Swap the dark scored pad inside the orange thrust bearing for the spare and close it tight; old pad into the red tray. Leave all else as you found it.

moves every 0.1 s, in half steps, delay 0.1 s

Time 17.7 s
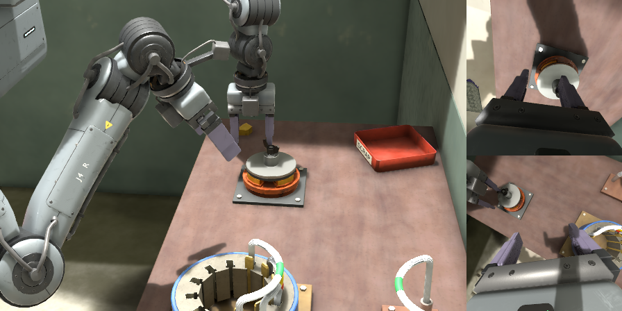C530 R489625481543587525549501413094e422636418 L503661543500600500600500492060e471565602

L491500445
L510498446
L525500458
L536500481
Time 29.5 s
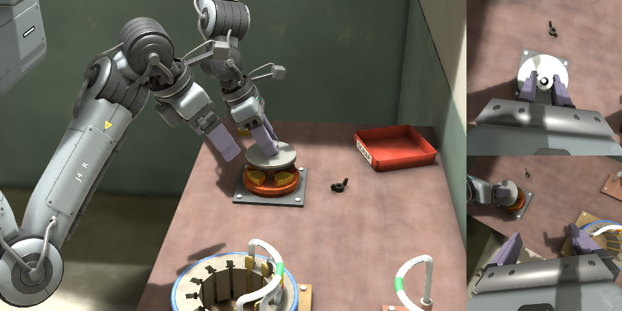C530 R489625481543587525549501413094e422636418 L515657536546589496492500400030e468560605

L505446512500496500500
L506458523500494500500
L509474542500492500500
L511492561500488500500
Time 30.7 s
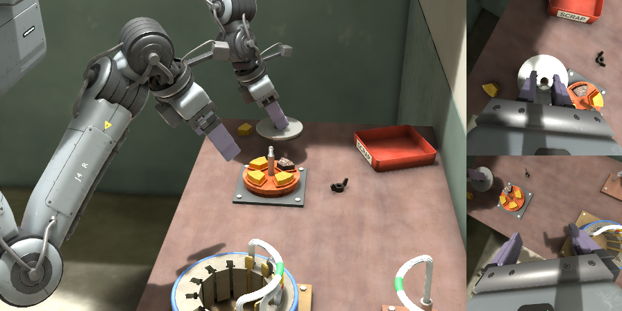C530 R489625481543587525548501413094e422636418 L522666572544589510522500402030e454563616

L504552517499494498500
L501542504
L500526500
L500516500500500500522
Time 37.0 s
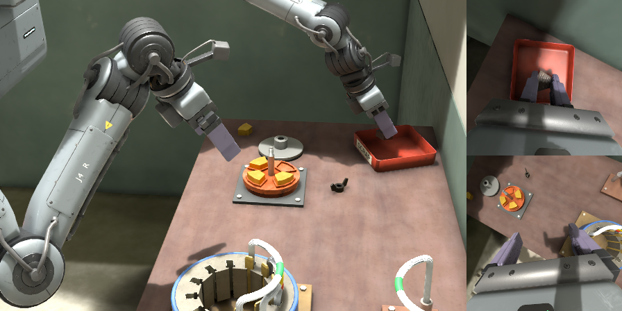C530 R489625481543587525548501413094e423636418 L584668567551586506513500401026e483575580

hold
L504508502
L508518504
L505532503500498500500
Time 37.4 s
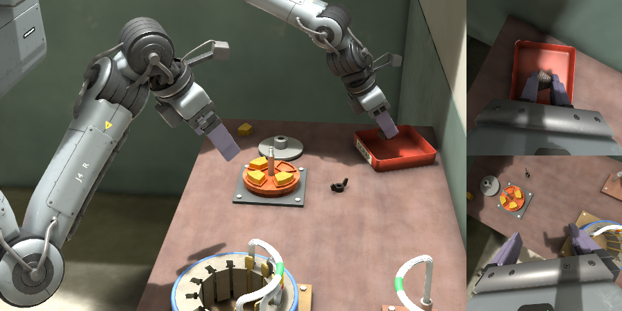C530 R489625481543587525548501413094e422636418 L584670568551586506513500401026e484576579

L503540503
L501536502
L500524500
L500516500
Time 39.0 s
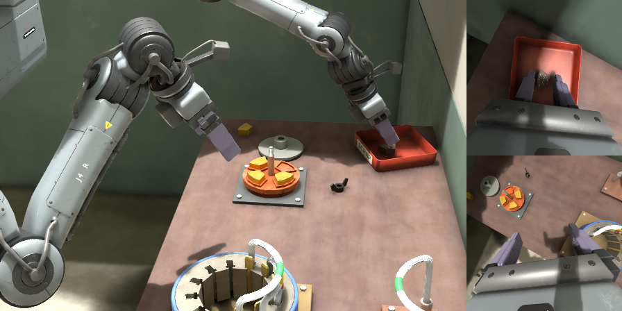C530 R489625481543587525549501413094e422636418 L584671569551586508515500401037e483576581

L429492524498478501500e469474564
L411498534498472501500
L401502537500470503500
L400500535500470503500
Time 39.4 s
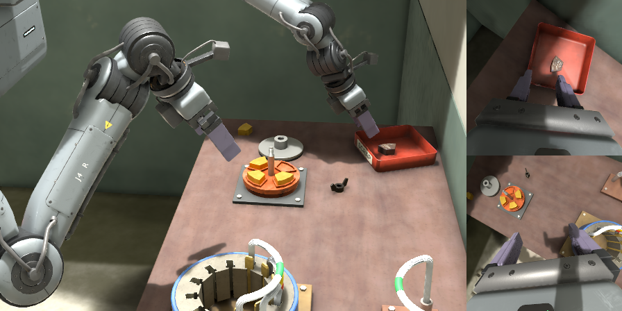C530 R489625481543587525549501413094e422636418 L567669575548586516533500405049e474572596

L400500535500468503500
L397502538500468503500
L395504536498468504500
L395504536498468504500
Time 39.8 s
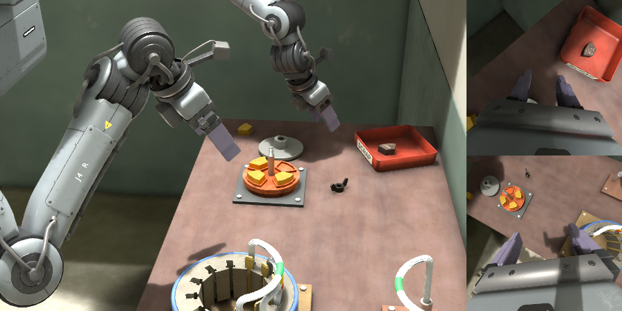C530 R489625481543587525549501413094e422636418 L544669583541587527554500416049e464571608

L398506537498468501500e460492533
L398510537498468501500
L397512535500468503500
L400514535500470503500
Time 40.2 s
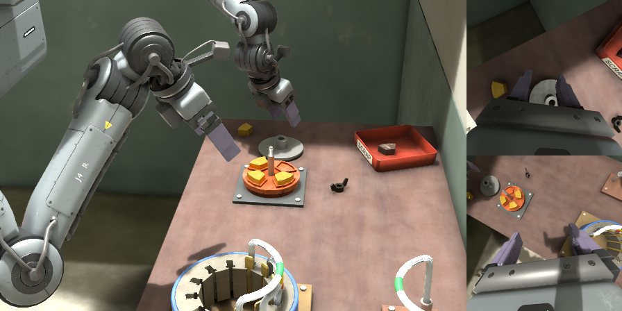C530 R489625481543587525549501413094e422636418 L521670591533588535573499432049e454569615

L415514528498474501500
L431512523498478501500
L454508517500484503500
L475504510500492503500
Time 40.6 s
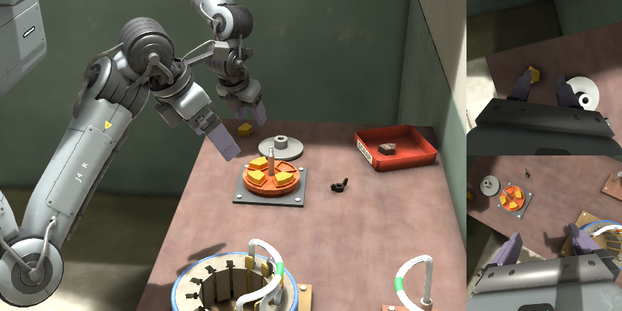C530 R489625481543587525549501413094e422636418 L503673597525588539585500447049e447569619

L488502505498496501500
hold
hold
L500500500
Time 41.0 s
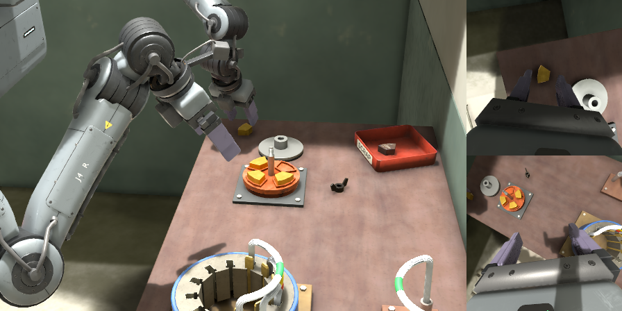C530 R489625481543587525548501413094e422636418 L500673598523589540586500449049e447569620

hold
hold
L504506505
L506514511502502499500
L507522512
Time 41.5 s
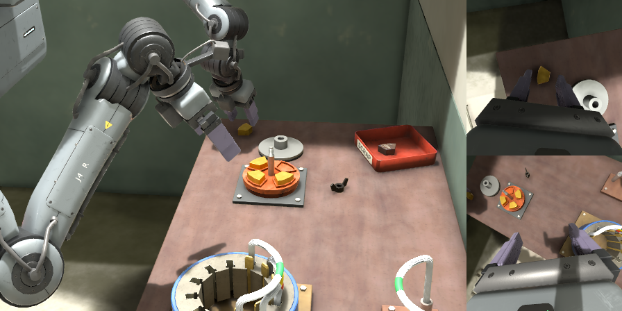C530 R489625481543587525548501413094e422636418 L501675599524589540586500449049e446570620

L507526512500502500500
L505524506
L501518502
hold
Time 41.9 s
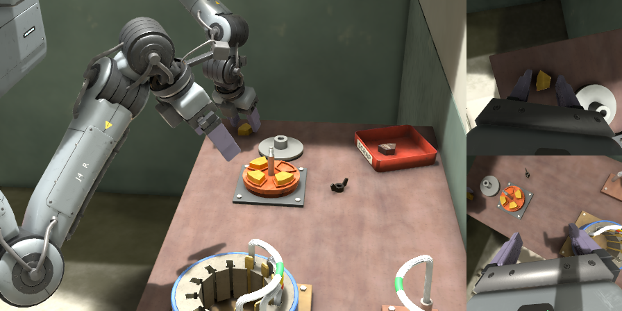C530 R489625481543587525548501413094e422636418 L502680601524589540585500448049e447571619

L500502500
L500500500500500500460
L500500500500500500460
L500500500500500500460
L500500500
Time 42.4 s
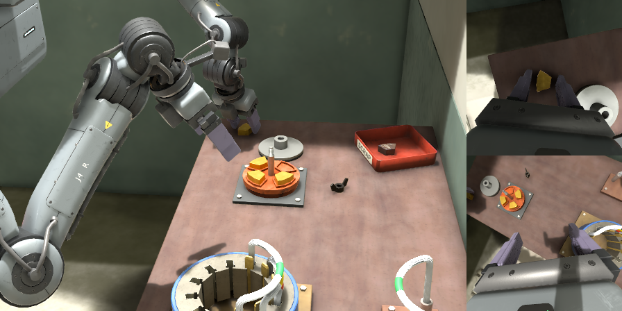C530 R489625481543587525548501413094e422636418 L502680601524589540585500448049e447571619

hold
L500500500500500500460
hold
hold
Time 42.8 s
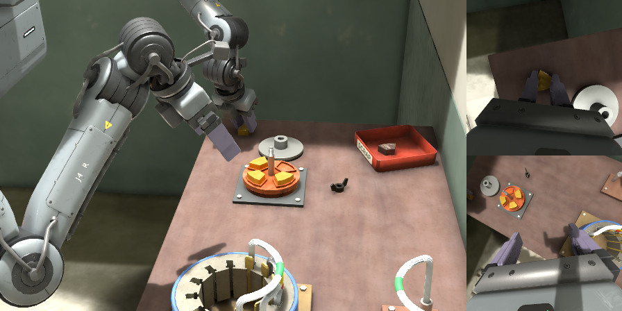C530 R489625481543587525548501413094e422636418 L502680601524589540585500448026e447571619

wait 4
L500490500
L502478496500502500500
L507470486500512500500
L511466476500524500500
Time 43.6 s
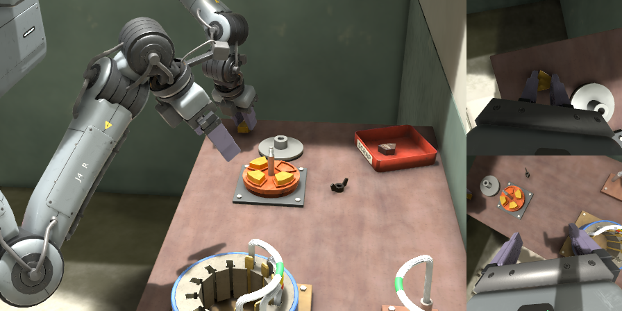C530 R489625481543587525549501413094e422636418 L503676600526589539583500444026e446570620

L517474460500538500500
L522482448500550500500
L526484443500554500500
L524484441500556500500e489490506
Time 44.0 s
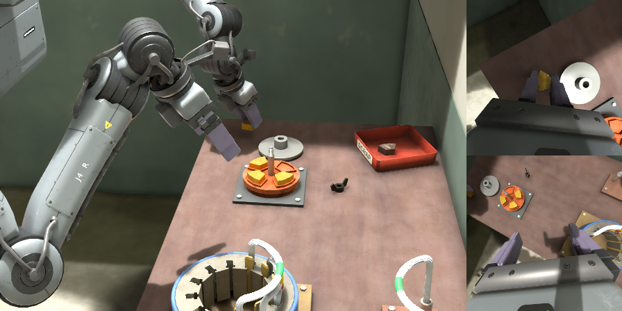C530 R489625481543587525549501413094e422636418 L507671589537589528559500419026e443568621

L524486441500556500500e494488505
L523484440499556498500
L522484441497556500500
L522484441500556500500
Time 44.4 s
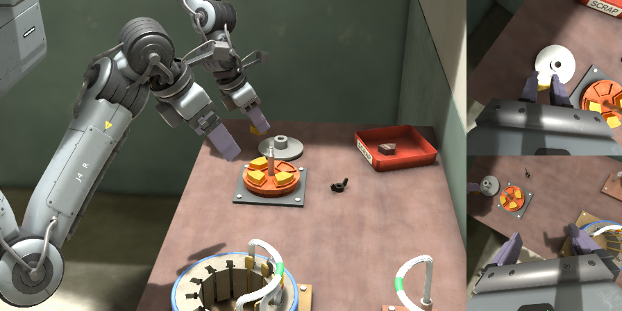C530 R489625481543587525548501413094e422636418 L512668576545589509519500402026e442566622

L522484441500556500500
L520484439500556500500
L520484439500556500500
L519484441500556500500
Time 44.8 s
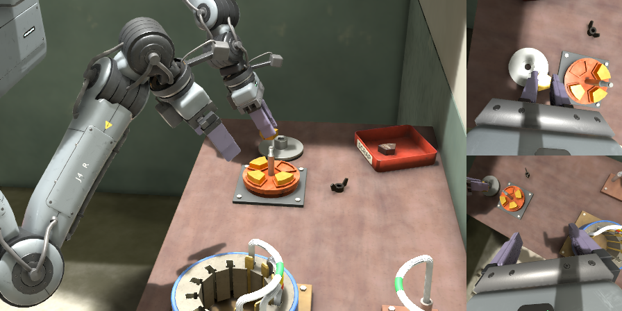C530 R489625481543587525548501413094e422636418 L517665562545589489476500403026e444566621

L519484441500556500500
L516486440500556500500
L516486443500554500500e534494482
L514486445498552501500
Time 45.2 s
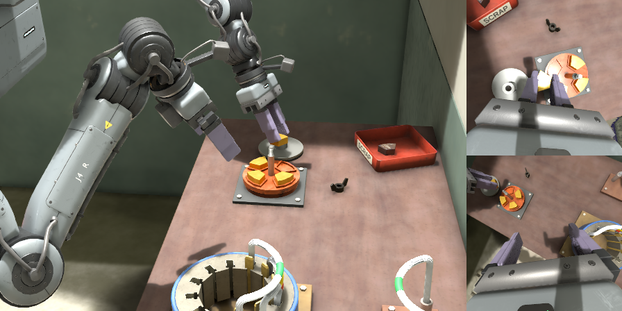C530 R489625481543587525548501413094e422636418 L521662549536589472438500422026e450566618

L512492454498544501500
L509504467500532500500
L506524482500518500500
L502538493500508500500
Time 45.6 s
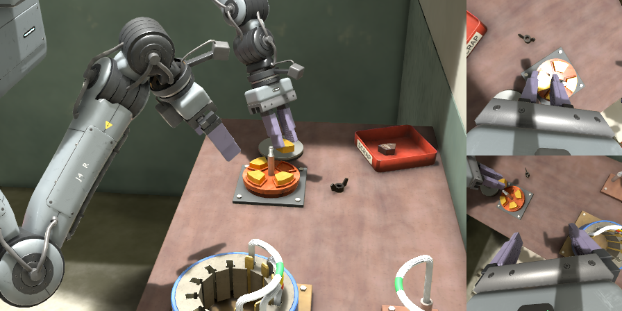C530 R489625481543587525548501413094e422636418 L523663541527589463420500440026e457567614

L499534498
L498524501
L500512500
L500506500
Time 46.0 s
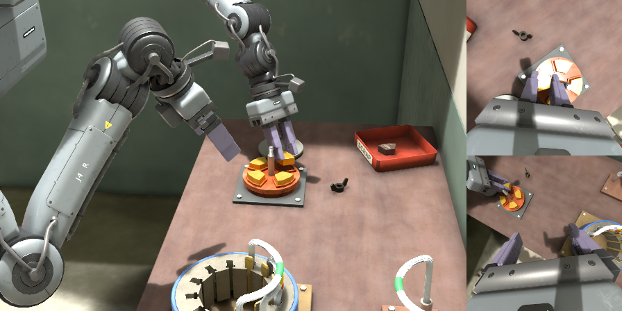C530 R489625481543587525548501413094e422636418 L523669541527589463419500441026e458569613

hold
hold
hold
L500504500
L500510500
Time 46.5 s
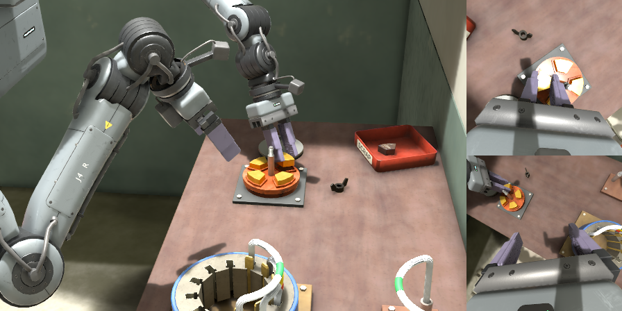C530 R489625481543587525548501413094e422636418 L523669541527589463419500441026e458569613

L500512500
L500512500
L500512500
L498510501
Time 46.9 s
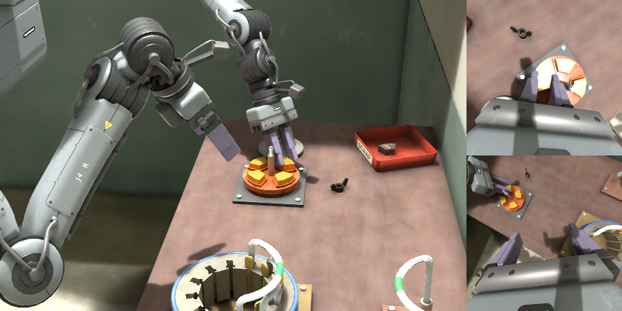C530 R489625481543587525548501413094e422636418 L523672541527589463419500441026e459570612

hold
hold
L500500500500500500500
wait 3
L500500500500500500510
L500500500500500500508
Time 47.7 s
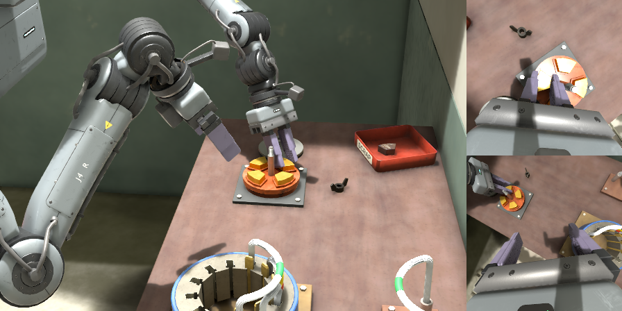C530 R489625481543587525548501413094e422636418 L523673541527589462419500441026e459571612

hold
hold
L496498498
L493492504
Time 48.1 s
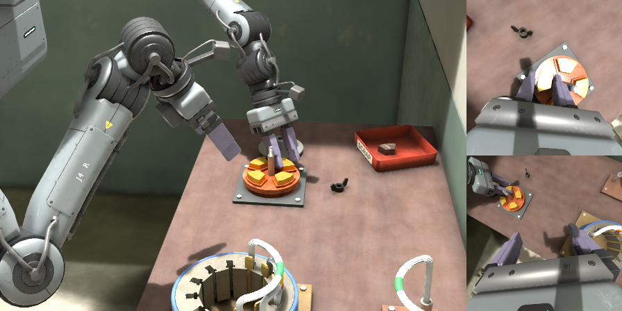C530 R490625481543587525548501413094e422636418 L523672541528589463419500441035e459571612

L489480509
L486466517
L488460523500494500519
L493470529500482500500
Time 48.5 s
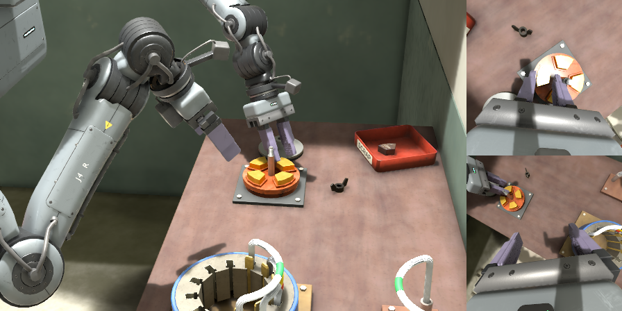C530 R489625481543587525549501413094e422636418 L521667544528589463420500440034e454568616

L499484534500468500500
L505500540500456500500
L505508545500450500500
L507510546500446500500
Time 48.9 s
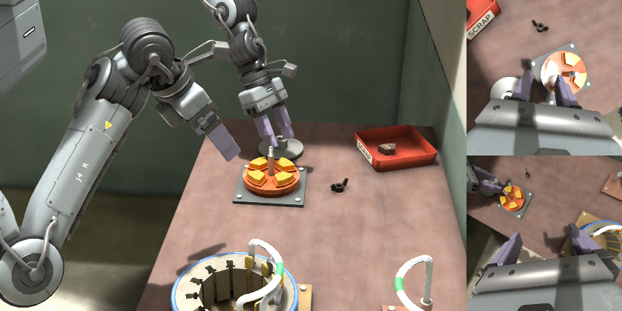C530 R489625481543587525549501413094e422636418 L521665552537589472439500421053e448567619

L507510546499446498500
L505510547499446498500
L505510547500446500500
L505510547502446499500
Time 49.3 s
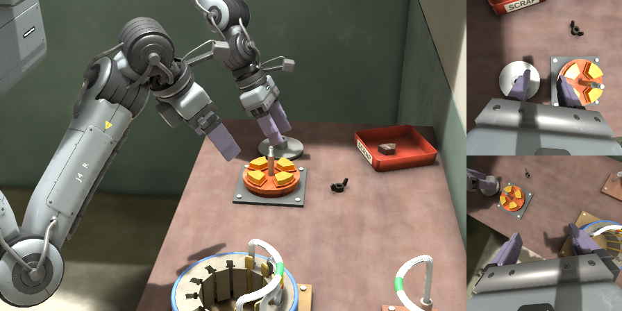C530 R489625481543587525549501413094e422636418 L522667563546588489477499403053e446568620

L504510546502448499500
L501510543500452500500e515498493
L504508536500458500500
L502504524500472500500
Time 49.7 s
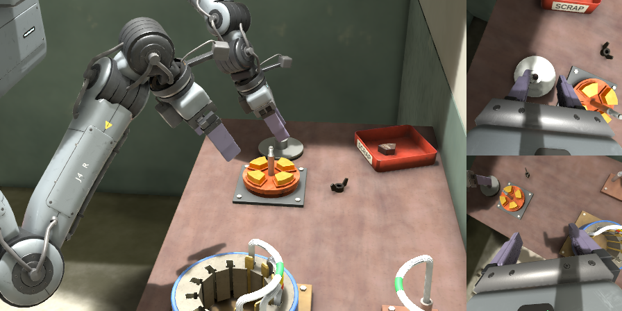C530 R489625481543587525548501413094e422636418 L523669573547588507515500401053e449568619

L499502511500486500500
L499502506501494502500
L500502503501496502500
L501500502
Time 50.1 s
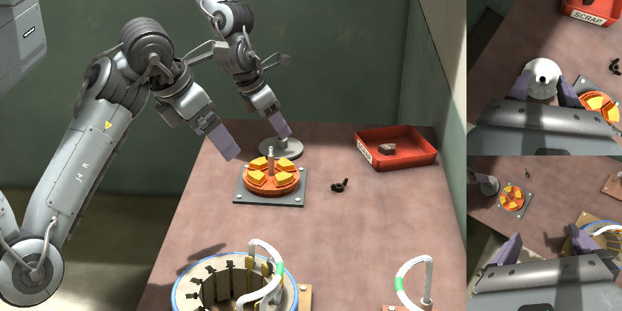C530 R489625481543587525548501413094e422636418 L523669575546588512526500403053e450569618

hold
hold
L500508500
L500520500
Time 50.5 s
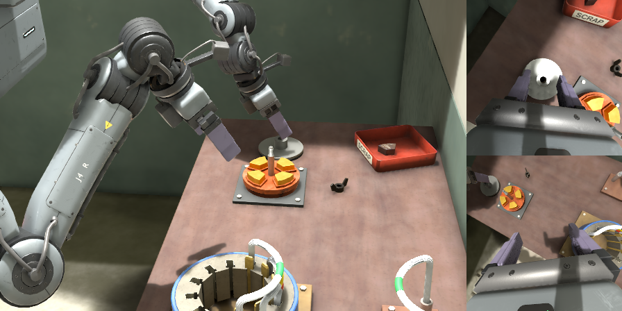C530 R489625481543587525548501413094e422636418 L523670575546588512526500404053e450569618

L500532500
L500536500
L500530500
L500520500
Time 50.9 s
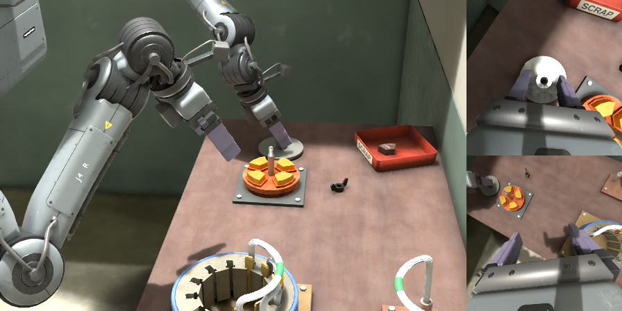C530 R489625481543587525548501413094e422636418 L523677575545588512526500403053e452572616

hold
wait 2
L500500500500500500460
L500500500500500500460
L500500500500500500460
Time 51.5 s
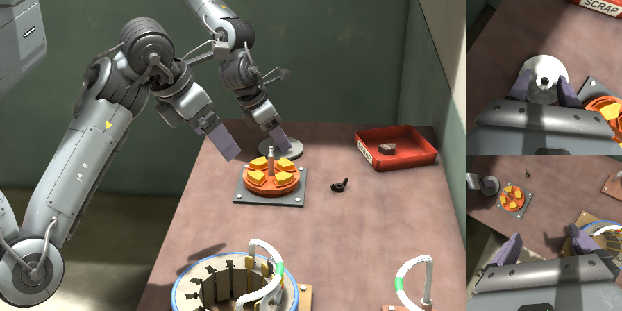C530 R489625481543587525548501413094e422636418 L523678575545588512526500404053e452572616

hold
L500500500500500500460
L500500500500500500468
hold
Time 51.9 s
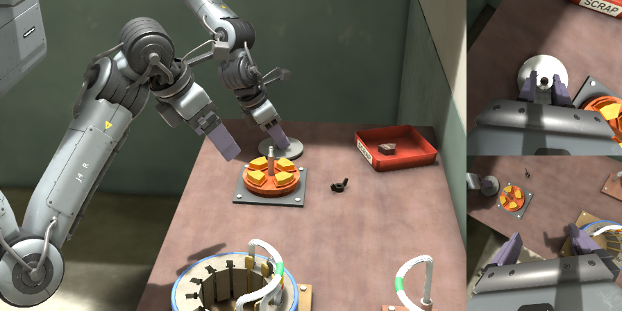C530 R489625481543587525548501413094e422636418 L523678575545588512526500404030e452572616

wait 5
L500490500
L500480500
L502460493500504497500
L500444487500506497500
L495428475500510500500
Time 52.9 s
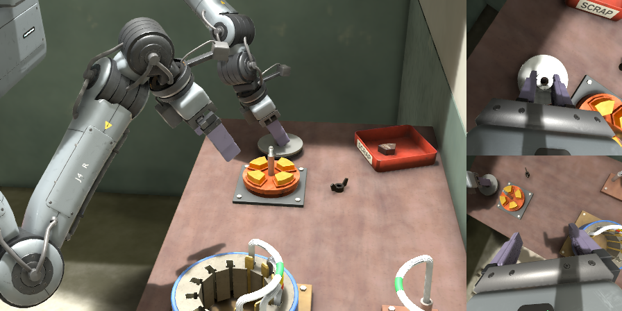C530 R489625481543587525549501413094e422636418 L522673574546588512524500403030e450570618

L494418461500514500500
L495416455500516500500
L492420452500516500500
L490438444500516500500
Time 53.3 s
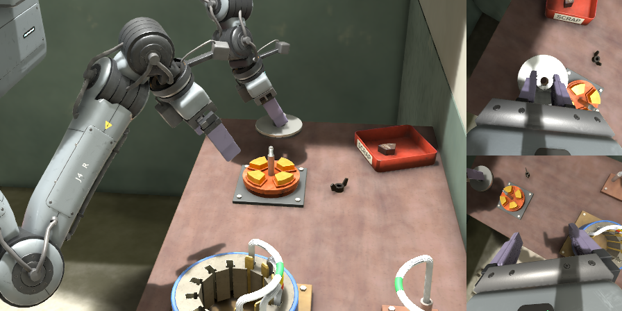C530 R489625481543587525549501413094e422636418 L521655566547588507514500401030e449565619

L487460433500516500500e529490484
L485484419500518500500e542496476
L485500412500518500500e552504465
L484510420500514500500
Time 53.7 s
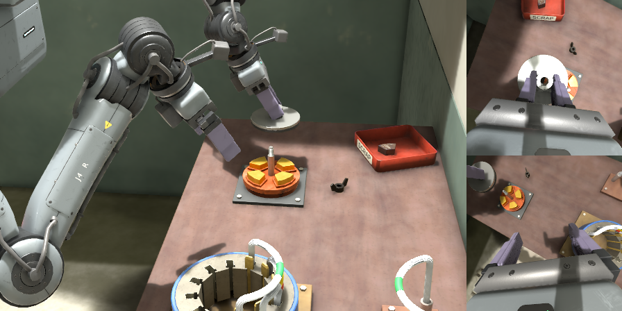C530 R489625481543587525548501413094e422636418 L518649550547588501501500400030e458564614

L486510436499512498500
L490508456500508500500
L494504474500504500500
hold
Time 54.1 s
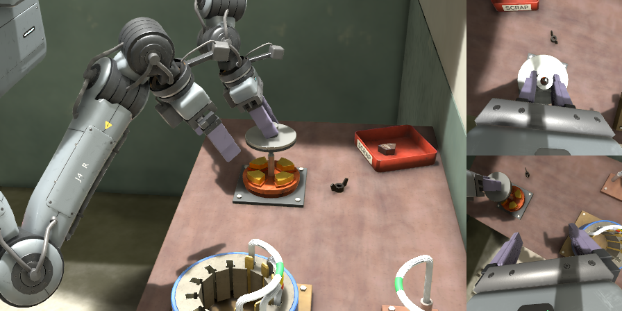C530 R489625481543587525548501413094e422636418 L515651537547588497493500400030e464567608

hold
hold
L500496500
L500498500
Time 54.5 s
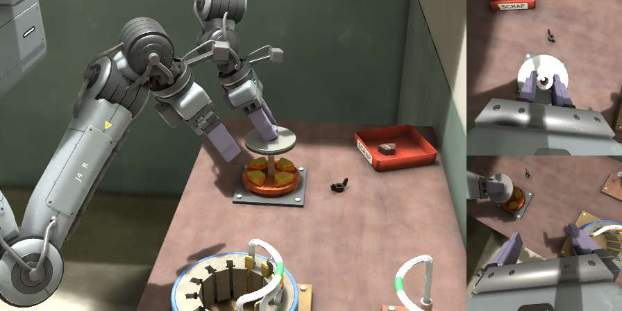C530 R489625481543587525548501413094e422636418 L515651537547588497493500400030e464567608

L502506499
L503516500
L500522500
L500524500
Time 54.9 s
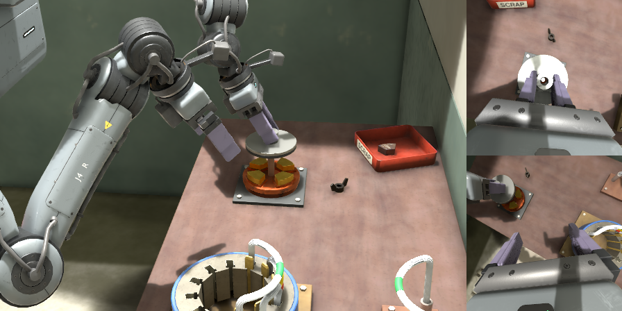C530 R489625481543587525548501413094e422636418 L515655536547588497493500400030e464568608

L500526500
L500526500
L500526500
L500524500
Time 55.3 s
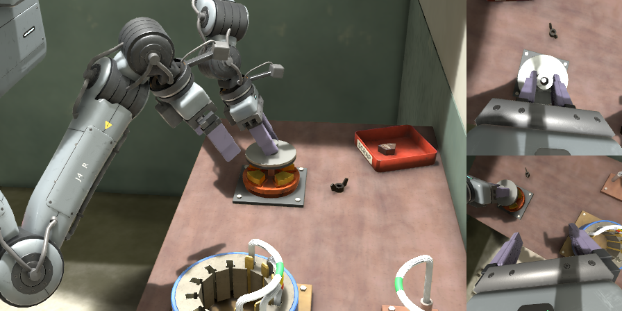C530 R489625481543587525548501413094e422636418 L515661536547588497493500400030e464571607

L498524501
L498520501
L500516500
L500512500
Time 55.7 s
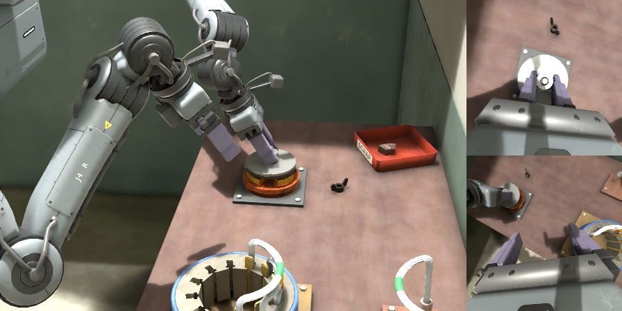C530 R489625481543587525548501413094e422636418 L515666536547588497493500400030e464574607

hold
L498502501
hold
hold
L500498500
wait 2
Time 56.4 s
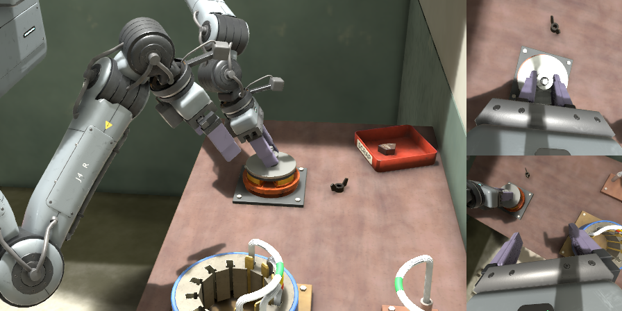C530 R489625481543587525548501413094e422636418 L515667536547588497493500400030e464574607

L500498500
hold
hold
hold
hold
L500500500500500500522
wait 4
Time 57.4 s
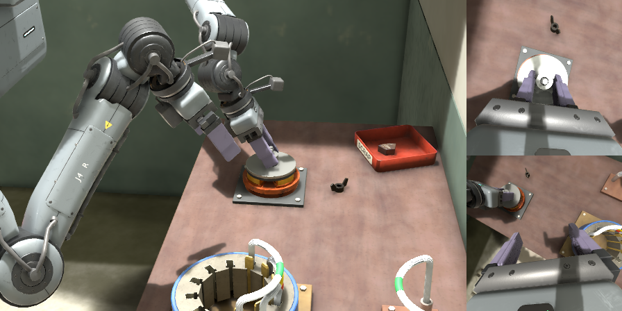C530 R489625481543587525548501413094e422636418 L515667536547588497493500400050e464574607

hold
L498498501
L496492501
L491484502
L488472502500498503500
